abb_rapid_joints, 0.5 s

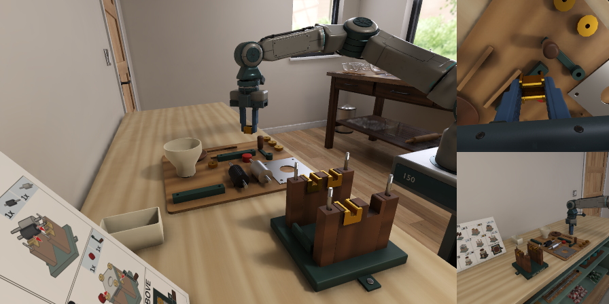R joints -106 -62 -105 80 -59 81 -46, 543 -346 98, 2 1 -100, -72 69 0, 26. Torso joints 491. Base. Camera 824 374 342, -25 -89 -39, -95 30 -6
MoveAbsJ [-106.1,-62.1,-104.6,79.8,-58.9,81.1,-46.4], vmax, fine, tool0;
g_MoveTo 26.4;
Set_torso [490.7];
Set_base [0.0,0.0,0.0];

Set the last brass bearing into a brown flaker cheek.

MoveAbsJ [-107.1,-52.5,-99.7,95.7,-49.3,74.8,-15.8], vmax, fine, tool0;
g_MoveTo 15.4;
